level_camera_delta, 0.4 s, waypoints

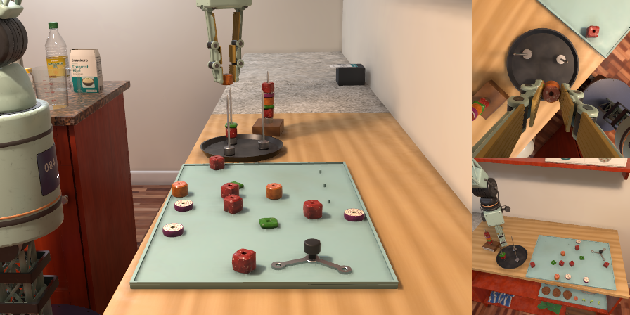R -32 219 1428, 0 100 -2, -89 -1 -46, 31. Base. Camera 1308, -1 30 95, 100 3 0

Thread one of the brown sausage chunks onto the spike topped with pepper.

R508506543503500500498 B500500500
